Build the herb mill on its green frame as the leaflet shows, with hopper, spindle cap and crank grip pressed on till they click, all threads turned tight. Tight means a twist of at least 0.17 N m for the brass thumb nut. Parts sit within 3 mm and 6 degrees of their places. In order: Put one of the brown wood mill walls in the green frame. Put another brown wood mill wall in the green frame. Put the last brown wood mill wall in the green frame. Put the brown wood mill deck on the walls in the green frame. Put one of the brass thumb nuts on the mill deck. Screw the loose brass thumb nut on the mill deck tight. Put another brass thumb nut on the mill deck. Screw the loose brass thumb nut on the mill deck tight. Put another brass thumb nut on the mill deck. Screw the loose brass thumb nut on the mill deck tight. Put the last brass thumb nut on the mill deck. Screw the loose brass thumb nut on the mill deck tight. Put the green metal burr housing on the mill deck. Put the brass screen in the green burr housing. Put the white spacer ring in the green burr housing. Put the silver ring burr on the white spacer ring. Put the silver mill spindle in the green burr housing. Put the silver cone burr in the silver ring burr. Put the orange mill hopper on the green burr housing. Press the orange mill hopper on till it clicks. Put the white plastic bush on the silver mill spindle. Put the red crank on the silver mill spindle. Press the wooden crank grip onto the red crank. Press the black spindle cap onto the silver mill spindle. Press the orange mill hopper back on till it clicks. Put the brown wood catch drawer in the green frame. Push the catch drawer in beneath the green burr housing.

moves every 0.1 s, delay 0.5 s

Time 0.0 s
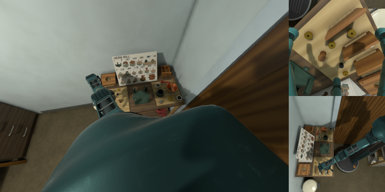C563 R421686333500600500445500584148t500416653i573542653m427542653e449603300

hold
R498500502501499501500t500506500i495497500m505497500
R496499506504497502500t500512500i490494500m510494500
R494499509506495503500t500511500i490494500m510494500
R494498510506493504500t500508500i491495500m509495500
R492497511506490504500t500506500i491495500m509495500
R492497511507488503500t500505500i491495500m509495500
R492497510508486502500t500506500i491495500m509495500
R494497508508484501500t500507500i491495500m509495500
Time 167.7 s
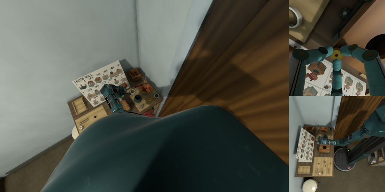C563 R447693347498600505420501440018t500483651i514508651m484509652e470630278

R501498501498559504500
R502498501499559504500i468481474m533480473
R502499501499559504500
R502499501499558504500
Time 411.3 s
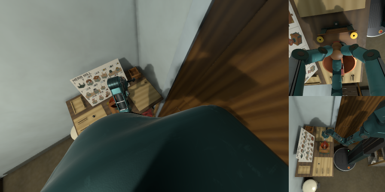C563 R460657336495600498495498400019t500482651i515509651m485509651e482636269

R497513497i466480472m533480473
R497514497m534480473
R497516496i466480472
R496516496
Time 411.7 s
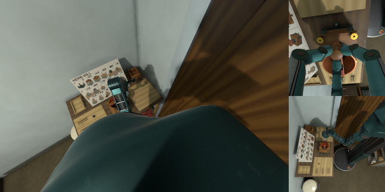C563 R460657337495600499495499400019t500482651i515509651m485509651e482636269

hold
R495513497
R496509497498500498500
R496504498499500498500
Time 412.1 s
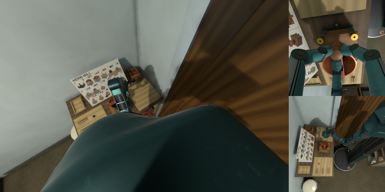C563 R460658337495600500495500400018t500482651i515509651m485509650e482637269

R497500499500499497500
R497496499501499497500
R497493499502500496500
R498492499
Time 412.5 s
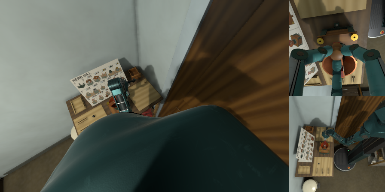C563 R459658337495600500495500400018t500482650i515509651m485509650e482637269

R499494499501500498500t500525485i468482475m532482475
R500497500t500520489i474485482m526485482
R499498500t500519490i475486483m525486483
hold
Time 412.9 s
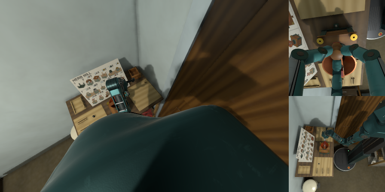C563 R460656336500600501495501400018t500482650i515509651m485509650e482636268

hold
hold
R501502501499500501500
R501504502498500502500
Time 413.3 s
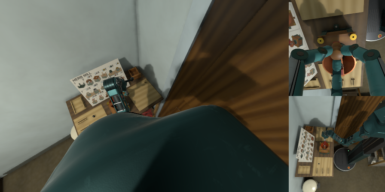C563 R459655336502600502495502400019t500482651i515509651m485509651e481636269

R501506503498500503500
R501505502498500503500
R501503501499500502500
hold
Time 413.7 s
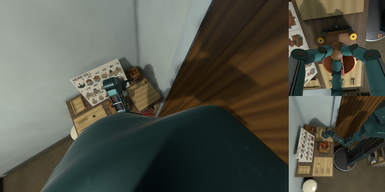C563 R459655336502600502495502400019t500482651i515509651m485509651e481636269

hold
Rt500515493i480489488m520489488
Rt500505498i493496497m507496497
Rt500499500i501500500m499500500
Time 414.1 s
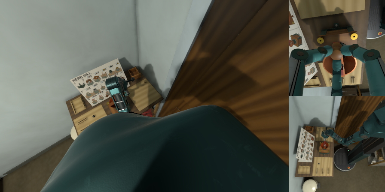C563 R459657337498600499496499400019t500482651i515509651m485509651e481636269

hold
Rt500499499i501501499m499501499
Rt500498499i501501499m499501499
Rt500497500i502501500m498501500
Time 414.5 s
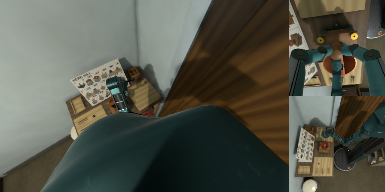C563 R460657337498600499496499400020t500481651i515509651m484509651e482636269

hold
Rt500499500
Rt500499501i503502501m497501501
Rt500498501m497502501
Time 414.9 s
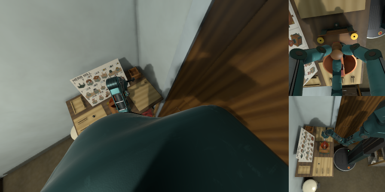C563 R459657337498600499496499400024t500479651i517510651m483510651e482636269

Rt500498501i503502501m497502501
Rt500498501
hold
hold
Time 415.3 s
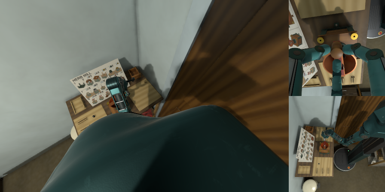C563 R459657337498600499495499400029t500477651i519511652m481511651e482636269

R500489500t500502500i498499500m501499500
R497479499t500507498i492495497m507496498
R484478494500497500500t500502499i498499499m501499499
R468486488500494500500t500499501i501501501m499500501
R456497483500491500500
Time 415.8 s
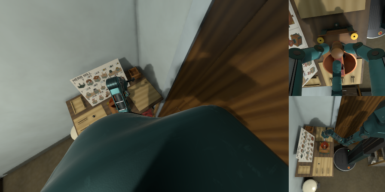C563 R460657337498600499495499400035t500474653i522513652m478513652e482636269

R450506480500490500500t500499501
R449512478500489499500
R449512479500490500500
R449512480500490500500
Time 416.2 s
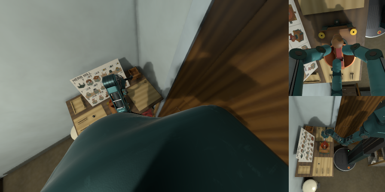C563 R455650335498600499498499400027t500478651i518510651m481511651e479635272

R449512480500490500500
R449512479500489500500
R449512479500489500500
R449512479500490500500
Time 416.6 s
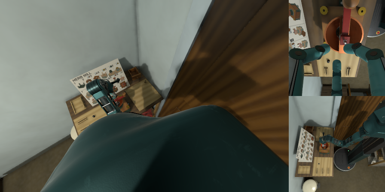C563 R436652327499600499512499401031t500476653i520512653m479512653e473634270

R449513480501490501500
R452518481501490501500
R456526482500491501500
R464536485500493501500
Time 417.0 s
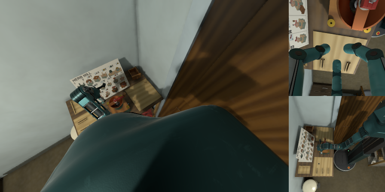C563 R415657318500600499527499404031t500476653i520512653m479512653e465633267

R473545489500495501500
R484551494500497500500
R493553498
R499548500
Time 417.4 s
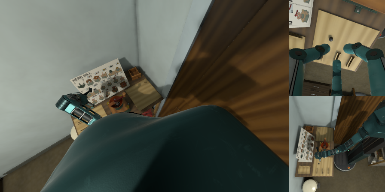C563 R392665310501600500541500409031t500476653i520512653m479512653e455629264

R501541500
R501530501
R500520501
R500510501
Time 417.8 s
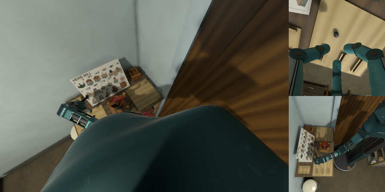C563 R384682306502600500546499411031t500476653i521512653m479512653e452628263

hold
R501500500
hold
R501501500
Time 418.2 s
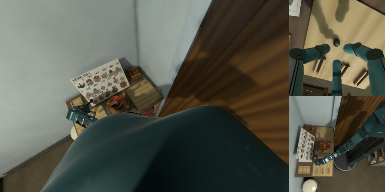C563 R384698306501600500546499411031t500476653i521512653m479512653e450627263

R501507500
R501514499500500501500
R500518500
R500518500
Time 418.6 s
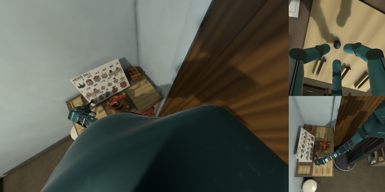C563 R384699306501600500546500411031t500476653i521512653m479512653e451627263

R500515500
R500512500
hold
R500502500
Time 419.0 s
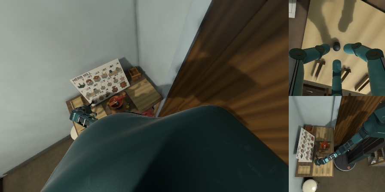C563 R385703306500600500546500411031t500476653i521512653m479512653e450627264

R500500500
hold
Rt500504500i497498500m503498500
Rt500509500i492495500m508496500
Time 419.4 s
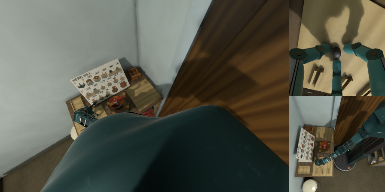C563 R385709306500600500546500411031t500476653i521512653m479512653e448625265

Rt500502499i497498499m503498499
Rt500510496i488493494m512493494
Rt500503500i497498500m502499500
Rt500500501i501500501m499501501
Rt500509495i487493493m512493493
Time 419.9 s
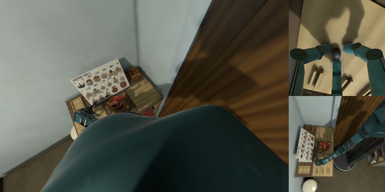C563 R385709306500600500546500411024t500480653i518510653m482510653e448625265

Rt500521486i473485479m527484479
Rt500528480i466481469m534480470
Rt500526482i468482471
Rt500525483i469482473
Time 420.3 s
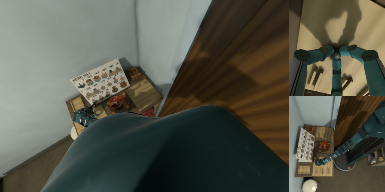C563 R385709306500600500546500411015t500484652i513508652m486508652e448625265

Rt500524484i469483474
hold
R500498500
R500488501
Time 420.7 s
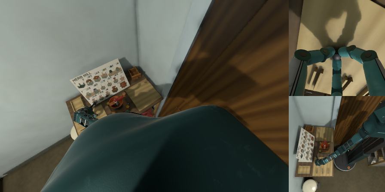C563 R385709306500600500546500411010t500487650i510506649m487507650e448625265

R502476501
R508463502500502500500
R516455504500505500500
R526454508500508500500
R534457512500511499500i469484474
R540462514499513499500i469484474
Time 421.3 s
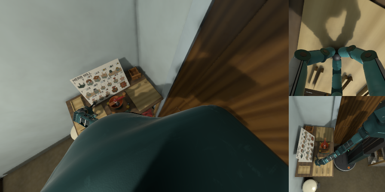C563 R385706306499600500546500411010t500487650i510506649m487507650e450627264

R543465515499514499500i469484474
R545467515499514499500i469484474
R546467515500515499500i469484474m534480470
R546466516500515499500i469484474
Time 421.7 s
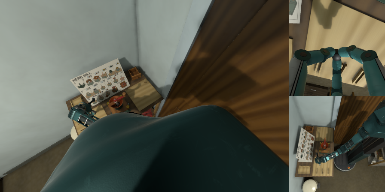C563 R392688309499600501539501408010t500487650i510506649m487507650e459632262

R545467516500515499500i469484474
R544467516499514499500i469484474
R543469515499514499500i469484474
R539471514500513499500i469485474
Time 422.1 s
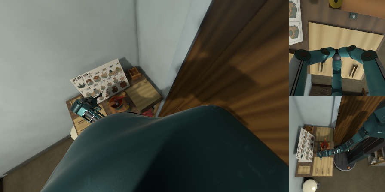C563 R407676314499600500523500403010t500487650i510506649m487507650e466634261

R535476512500512499500i468485475
R528485510500510499500i468485475
R521495508500507499500i468485475
R512503504500504499500i468485474
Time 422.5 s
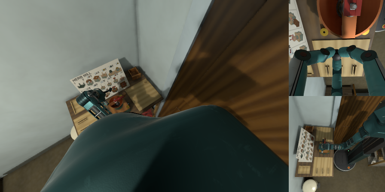C563 R425662320499600500503500400010t500487650i510506649m487507650e470635263

R505507502i468485474
R501506500i468485474
R500503500500500499500i468485474m535480469
R500500500i468485474
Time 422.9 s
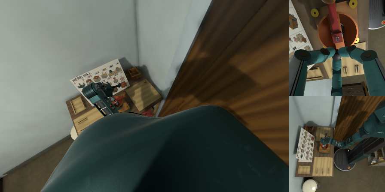C563 R441652325499600500485500401010t500487650i510506650m487507650e473635267

Rt499524485i468485474
R500500500t499524485i468486474
R501503500t499524485i468486474
R502507500t499524485i468486474
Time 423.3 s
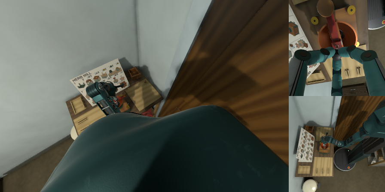C563 R443654326499600500483500402010t500487650i510506650m487507650e474635267

R502508501t499524485i468486475
R501506501t499524485i468486475
R500505500t499524485i468486475
R500505500t499524485i468486475
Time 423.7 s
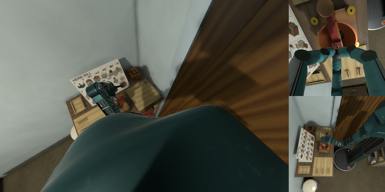C563 R443654326500600500483500402010t500487650i510506650m487507650e474635267

R500506499t499524485i468486475
R500506499t499524485i468486475m535480468
R500506499t499524485i468486475
R500505500t499524485i468486475
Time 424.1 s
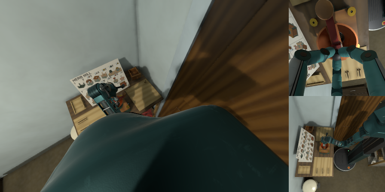C563 R444657326500600500483500402010t500487650i510506650m487507650e475636265

R500506500t499524485i468486475m535480469
R500508499t499523485i468486475m534481470
R500509499t499523485i468487475
R501511499t499523485i468487475
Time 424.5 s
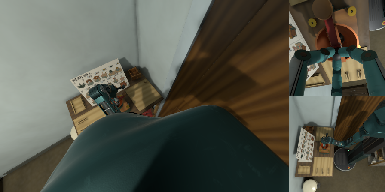C563 R443659326500600500483500402010t500487650i510506650m487507650e476636264

Rt499523485i468487475
Rt500525483i469482473m532481473
R500508500
R500505500
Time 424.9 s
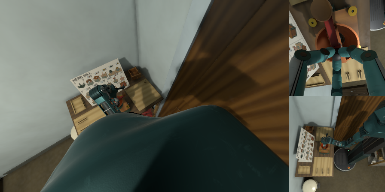C563 R443660326500600501483501402010t500487650i510506649m487507650e476637265

R499502501
R500499501
R500497500
R500495500
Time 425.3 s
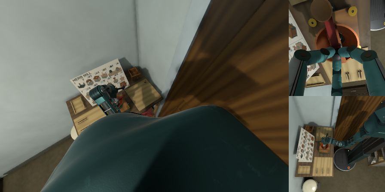C563 R443660326499600501483501402010t500487649i510506649m487507649e476637265

R500494500
R500495500
hold
hold
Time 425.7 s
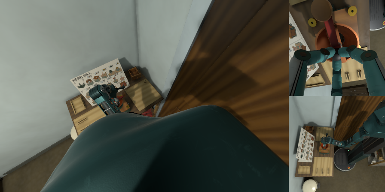C563 R444660325500600500483500402010t500487650i510506649m487507650e476636264

hold
R500501500
R501503500
R501504500
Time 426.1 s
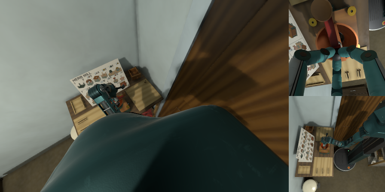C563 R443658325500600500483500401010t500487650i510506649m487507650e475636265

R500503500
R500502500
hold
hold
R500499500
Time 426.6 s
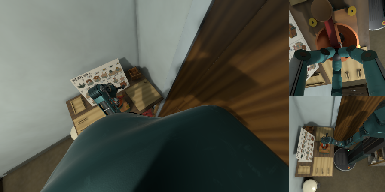C563 R444659326500600500483500402010t500487650i510506649m487507650e476636265

Rt500519488i476486481m526485481
Rt500507497i491495495m510494495
Rt500499500i500500501m500500501
Rt500499500i501500500m499500500
Rt500499499i501500499m499501499
Rt500499499i501501499m499501499
hold
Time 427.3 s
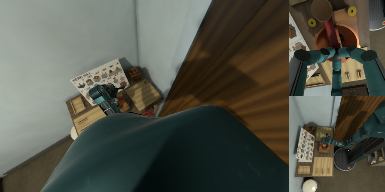C563 R443659325500600500483500402010t500487650i510506649m487508650e476636264

hold
hold
hold
hold
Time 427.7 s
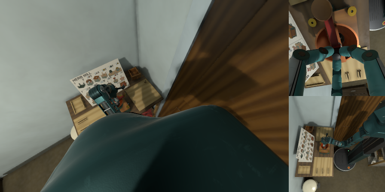C563 R443659326500600500483500402015t500484650i513507650m485509651e476636264

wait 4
R500499500500503500500t500493501i507504501m494503501
R499499500500506500500t500485502i514508502m488507502
R498499500500510500500t500480502i518510502m483510502
R498499499500512500500t500480501i519511501m482510501
R499498499500512500500t500481501i518510501m482510501
R499498500500510500500t500482500i517510500m483510500
R499499500500508500500t500482500i516509500m483510500
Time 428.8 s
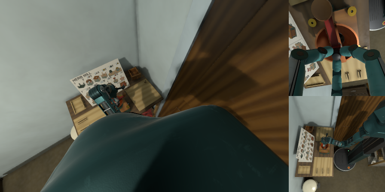C563 R443659326500600500480500402025t500479650i517510650m481511651e475636265

R499500500499506500500t500482500i516509500m484509500
R500501500t500488500
R500502500500501500500
R500503500
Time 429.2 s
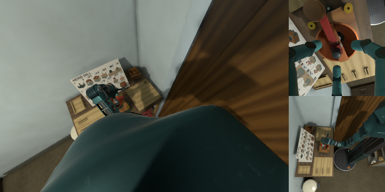C563 R443659325500600500467500406070t500456652i537521652m463522652e474636266

R500503500i501501500
hold
R500502500
R500503500
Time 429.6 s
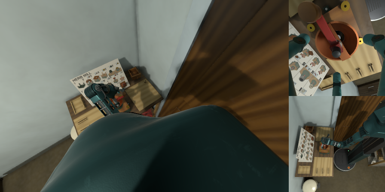C563 R443659325500600500459500409114t500434652i556532653m443533653e472635267

R500503500
R500503500
R500503500
R500503500
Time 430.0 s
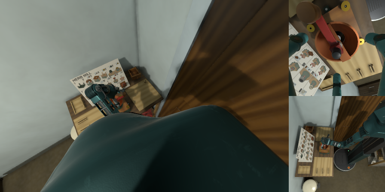C563 R443660325500600500458500409118t500433652i558533653m442534653e473635266

R500502500
R500502500
R500503500
R500503500
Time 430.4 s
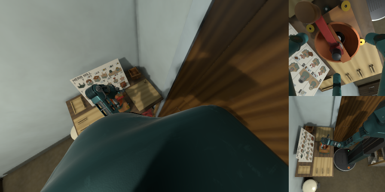C563 R442661325500600500458500409118t500433652i558533653m442534653e473635266

R500503500
R500502500
R500502500
R500502500
